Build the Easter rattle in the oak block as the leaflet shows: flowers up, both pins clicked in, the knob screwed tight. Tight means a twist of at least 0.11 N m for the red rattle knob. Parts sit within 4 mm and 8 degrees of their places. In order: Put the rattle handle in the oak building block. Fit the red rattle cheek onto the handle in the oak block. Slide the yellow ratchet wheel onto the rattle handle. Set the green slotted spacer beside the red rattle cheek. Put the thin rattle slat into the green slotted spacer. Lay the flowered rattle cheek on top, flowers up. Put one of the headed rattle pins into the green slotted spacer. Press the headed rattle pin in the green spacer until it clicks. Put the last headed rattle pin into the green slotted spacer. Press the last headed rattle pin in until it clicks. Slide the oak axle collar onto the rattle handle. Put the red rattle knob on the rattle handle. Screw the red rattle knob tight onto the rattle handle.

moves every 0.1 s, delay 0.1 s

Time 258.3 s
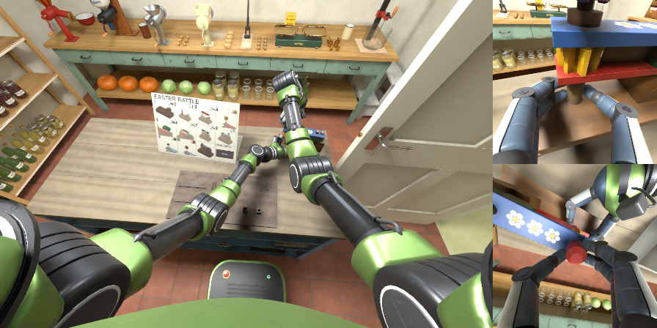C557 R553659411498600500403498476020t500481644i512518646m488518646e548619320 L552687409544534583588500453019t500519645i512482646m488483645e473641298

R501498497499547498500
R501498497499526498500
R500498497499510499500
R500498497
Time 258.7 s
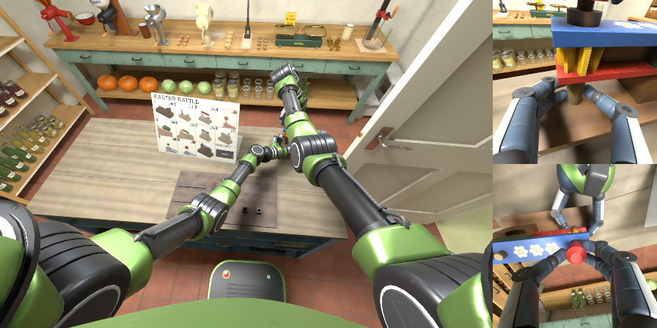C557 R553659410500600500404500526020t500481644i512518646m488518646e547605328 L552687409544534583588500453019t500519645i512482646m488483645e473641298

hold
hold
R500498498500497500500t500504499i500496499m500497499
R500498498500491500500t500499500i500499500m500499500
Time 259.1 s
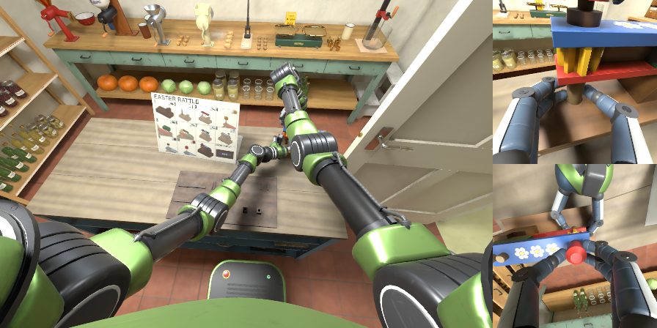C557 R553659410500600500404500528020t500481644i512518646m488518646e547604329 L552687409544534583588500453019t500519645i512482646m488483645e473641298

R499499499500473500500t500499500i500502500m500502500
R499499499500454500500t500498500i500503500m500503500
R499499499500439500500m500502500
R500499499501433500500i500501500
